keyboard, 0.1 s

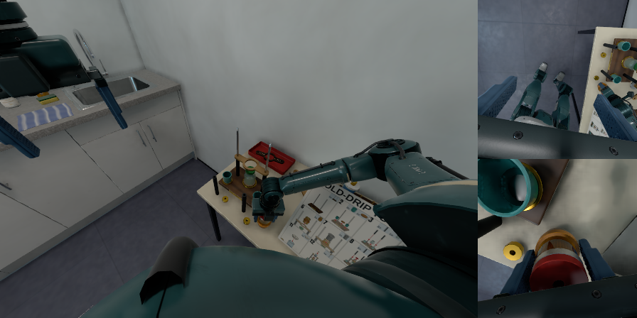R 103 625 284, -1 100 0, 100 1 0, 61. L -258 152 212, 0 100 0, 79 0 61, 110. Base. Head -18 45. Camera 666, 0 71 71, 100 0 0

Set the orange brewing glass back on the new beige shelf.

R> x7
